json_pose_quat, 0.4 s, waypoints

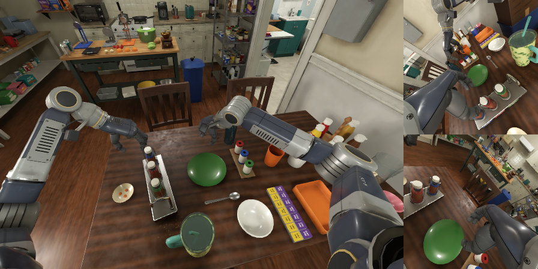R 568 -62 293, 0 0 -100, 86 51 -1, 47, tips 16 18 124, 23 79 126, 6 81 125, -10 40 65, -21 39 59. L 499 224 335, -1 0 -100, -18 98 0, 48, tips 15 -16 124, 24 -79 125, 6 -80 125, -10 -40 65, -22 -39 59. Base. Camera 116 -4 778, 70 -5 -71, -7 -100 0
{"right": {"position": [0.568, -0.062, 0.293], "rotation": [0.001, -0.494, -0.869, 0.003], "gripper": 0.047, "thumb": [0.016, 0.018, 0.124], "index": [0.023, 0.079, 0.126], "middle": [0.006, 0.081, 0.125], "ring": [-0.010, 0.040, 0.065], "little": [-0.021, 0.039, 0.059]}, "left": {"position": [0.499, 0.224, 0.335], "rotation": [0.004, 0.090, -0.996, -0.001], "gripper": 0.048, "thumb": [0.015, -0.016, 0.124], "index": [0.024, -0.079, 0.125], "middle": [0.006, -0.080, 0.125], "ring": [-0.010, -0.040, 0.065], "little": [-0.022, -0.039, 0.059]}, "base": [0.000, 0.000, 0.000]}

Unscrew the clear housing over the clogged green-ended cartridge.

{"right": {"position": [0.573, -0.052, 0.290], "rotation": [-0.001, -0.488, -0.873, -0.001], "gripper": 0.055, "thumb": [0.015, 0.012, 0.124], "index": [0.024, 0.082, 0.126], "middle": [0.007, 0.083, 0.125], "ring": [-0.010, 0.040, 0.066]}, "left": {"position": [0.480, 0.202, 0.286], "rotation": [0.002, -0.257, -0.966, 0.001], "gripper": 0.052, "thumb": [0.015, -0.014, 0.124], "index": [0.024, -0.080, 0.125], "ring": [-0.010, -0.040, 0.066], "little": [-0.021, -0.039, 0.059]}}
